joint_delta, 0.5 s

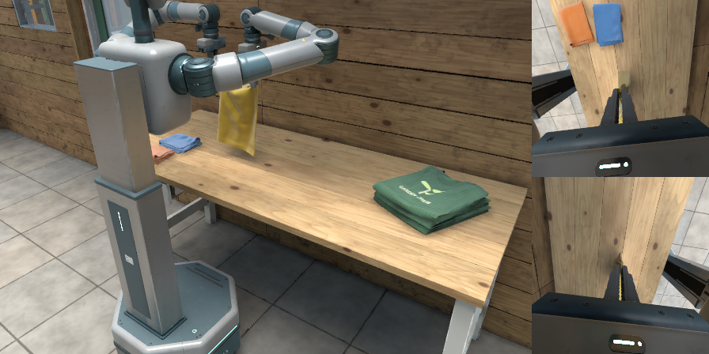R joints 99 39 -76 128 108 -101 1, 446 -158 1176, 0 0 -100, -100 0 0, 5. L joints 108 26 -87 122 110 -91 6, 447 65 1177, -1 1 -100, 100 0 -1, 7. Torso joints 784. Base. Camera -887 -1212 1648, 70 53 -47, 59 -81 -3

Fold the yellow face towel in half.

R501497500500501501503501 L499502500502500500501499 B500500500
